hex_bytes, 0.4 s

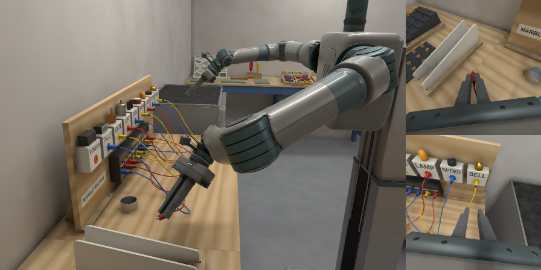R -69 325 1672, -70 71 6, 9 0 100, 24. L -100 501 809, -54 71 -45, -64 0 77, 12. Base. Camera 583, 0 31 95, 100 -1 0

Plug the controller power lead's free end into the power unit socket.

800800800800800800D08A6395B68D5977FCA6AFFF800800800
